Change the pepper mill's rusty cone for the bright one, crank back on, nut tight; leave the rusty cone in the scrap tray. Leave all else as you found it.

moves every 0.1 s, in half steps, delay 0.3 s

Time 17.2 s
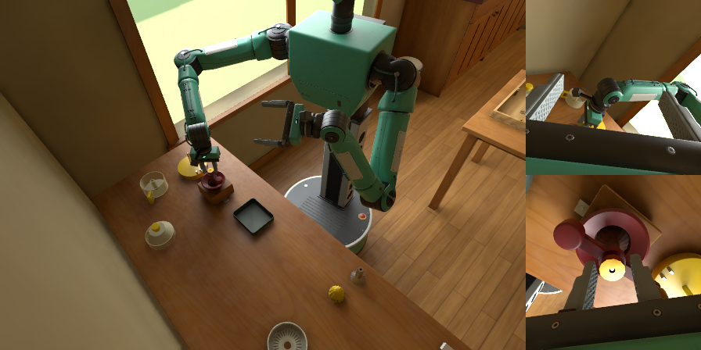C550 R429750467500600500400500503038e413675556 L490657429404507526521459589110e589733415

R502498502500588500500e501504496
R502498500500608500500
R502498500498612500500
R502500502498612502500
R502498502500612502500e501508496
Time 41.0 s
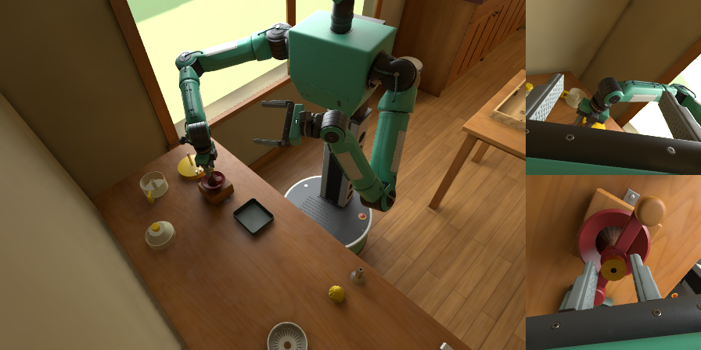C550 R430749467500600500529500596038e413678557 L490657429404507526521459589110e589733415

R502498500498610502500
R502500502500610500500
R502498502500610500500e502508498
R502498502498610500500
R504498501498608500500
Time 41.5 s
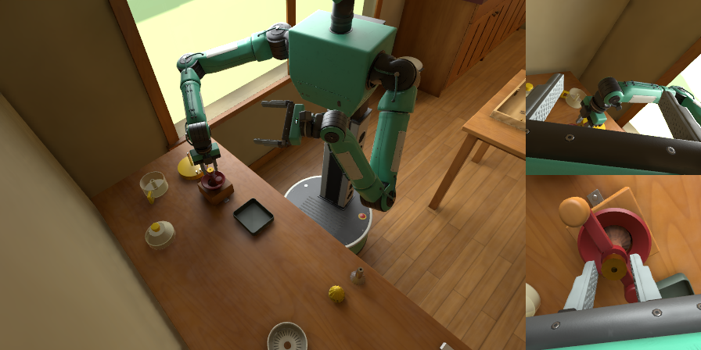C550 R430749467499600500596501527038e414681558 L490657429404507526521459589110e589733415

R504498501498610500500
R502498500500610500500e503510493
R502498502500610500500
R502498502498608502500
R502498502498608502500
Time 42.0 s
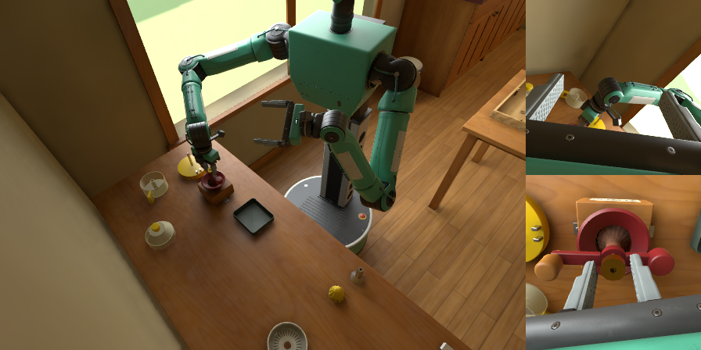C550 R430749467499600500574500433038e415684558 L490657429404507526521459589110e589733415

R502498500500610500500e503512497
R502498500500610500500
R502498500498602500500
R504498501498566500500
hold
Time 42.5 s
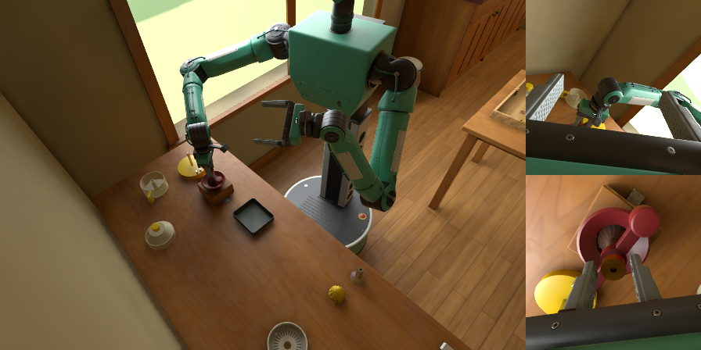C550 R430750467499600500493500400038e415687559 L490657429404507526521459589110e589733415

R502498502500504500500
R502498502500500500477
hold
R502498500
hold
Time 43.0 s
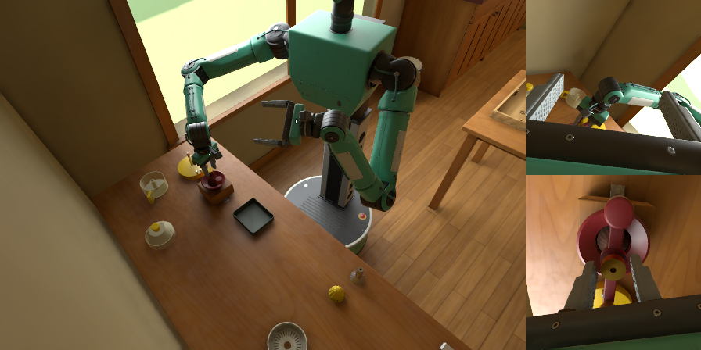C550 R430749467500600500447500415038e416689559 L490657429404507526521459589110e589733415

hold
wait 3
R502498500500454502500e497490495
R502498500500408500500
R502498500500388500500
R502498502500388500500
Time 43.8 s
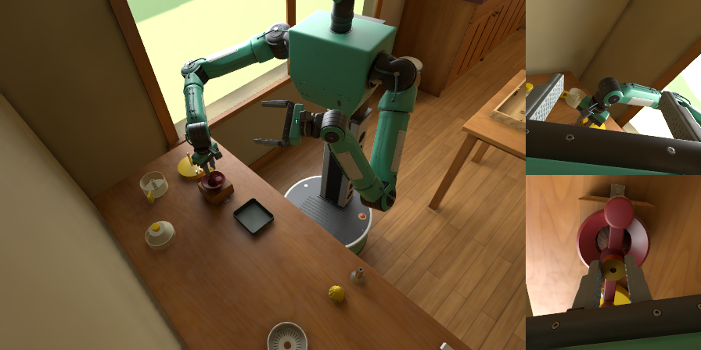C550 R430750467500600500449500414026e416689559 L490657429404507526521459589110e589733415

R502498502502388500500e496484491
R502498502502388500500
R502498502502388500500
R502498502502388500500
R502498502502386500500e496484493
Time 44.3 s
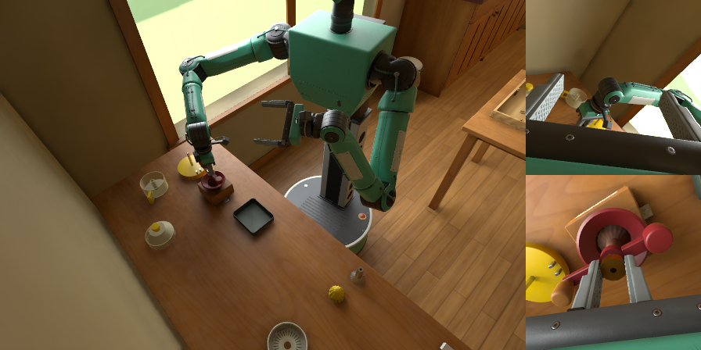C550 R430749467500600500547500412026e415686559 L490657429404507526520459589110e589733415

R502498502502388500500
R502498502502386500500
R502498502502386502500
R502498502500388500500
R502498502502388500500e498488490
